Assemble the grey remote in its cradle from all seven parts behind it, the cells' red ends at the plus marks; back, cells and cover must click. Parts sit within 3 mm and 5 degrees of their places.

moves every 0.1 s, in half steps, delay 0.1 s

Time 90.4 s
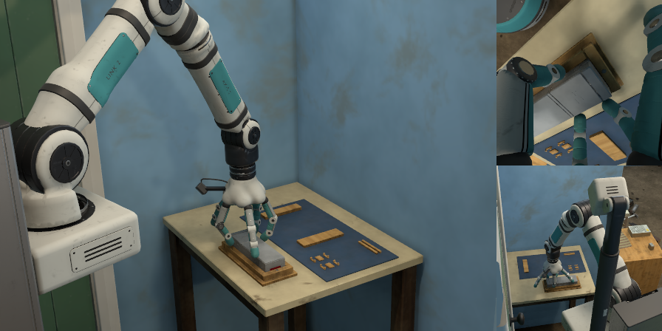C521 R491694643500600499588500548065t500460646i600468639m523533646r478533646l395466636e454548597

R498446494512494492500i507498494l497499498
R495426491523490482500i505499496
R485420480529484473500
R473432465526476472500
R459456448515468476500l498500498
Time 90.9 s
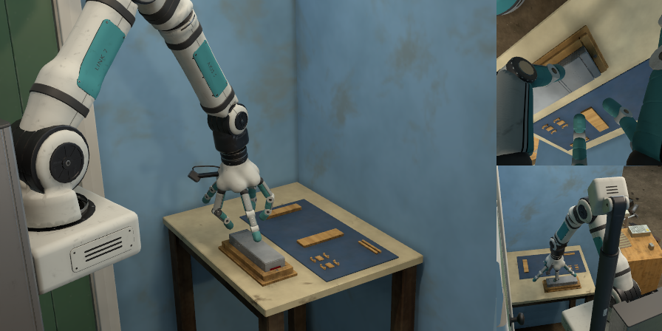C521 R491679641512598515582482553066t500459646i612464630m524533646r476533646l389464631e446534586

R449480431499458485500
R453496436489462493500
R475500464493480498500l497499497
R492500490
hold
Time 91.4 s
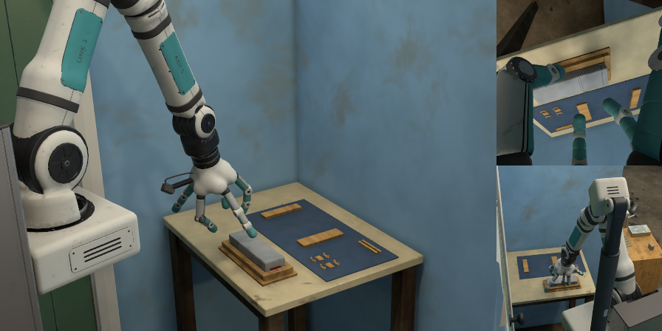C521 R480673628519596523560471574066t500459646i613464629m524533646r476533646l389464631e437525575

hold
hold
hold
hold
hold
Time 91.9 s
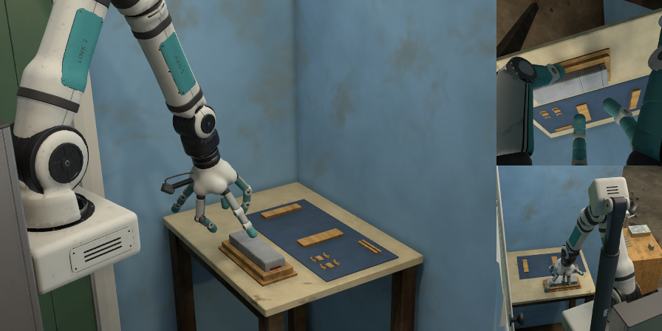C521 R480673628518596522560471574066t500459646i613464629m524533646r476533646l388464630e437525575

hold
hold
hold
hold
hold
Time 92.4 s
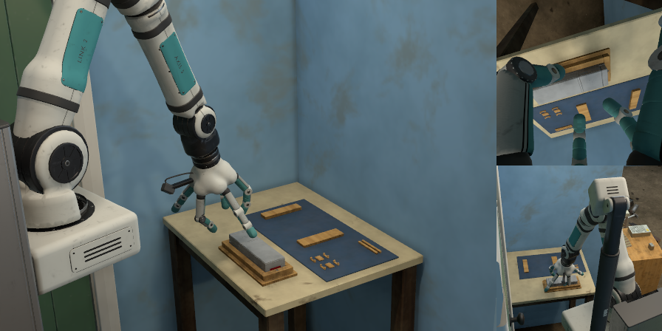C521 R480673628518596522561471574066t500459646i613464629m524533646r476533646l388464630e437525575

done
